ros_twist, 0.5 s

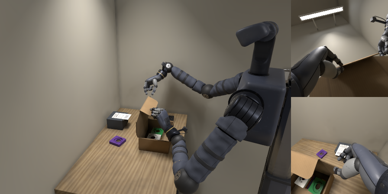R 657 -175 1087, -22 63 -75, 95 31 -1, 11, tips 15 28 124, 16 65 125, 6 44 75, -10 40 66, -21 39 60. L 537 23 1069, 98 -22 1, 1 0 -100, 0, tips 15 -40 123, 17 -54 126, 7 -45 62, -11 -43 56, -22 -41 51. Base. Camera 31 1006 1618, 45 -81 -39, -87 -48 0

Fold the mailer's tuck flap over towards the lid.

right_twist: {linear: {x: -0.001, y: 0.001, z: 0.000}, angular: {x: 0.00, y: 0.00, z: 0.00}}
right_gripper: {position: 0.011}
right_thumb: {thumb_x: 0.000, thumb_y: 0.000, thumb_z: 0.000}
right_index: {index_x: 0.000, index_y: 0.000, index_z: 0.000}
right_middle: {middle_x: 0.000, middle_y: 0.000, middle_z: 0.000}
right_ring: {ring_x: 0.000, ring_y: 0.000, ring_z: 0.000}
right_little: {little_x: 0.000, little_y: 0.000, little_z: 0.000}
left_twist: {linear: {x: 0.001, y: 0.000, z: -0.005}, angular: {x: 0.01, y: -0.05, z: 0.00}}
left_gripper: {position: 0.000}
left_thumb: {thumb_x: -0.009, thumb_y: 0.039, thumb_z: 0.012}
left_index: {index_x: -0.007, index_y: -0.041, index_z: 0.014}
left_middle: {middle_x: 0.000, middle_y: 0.000, middle_z: 0.000}
left_ring: {ring_x: 0.000, ring_y: 0.000, ring_z: 0.000}
left_little: {little_x: 0.000, little_y: 0.000, little_z: 0.000}
cmd_vel: {linear: {x: 0.000, y: 0.000}, angular: {z: 0.000}}
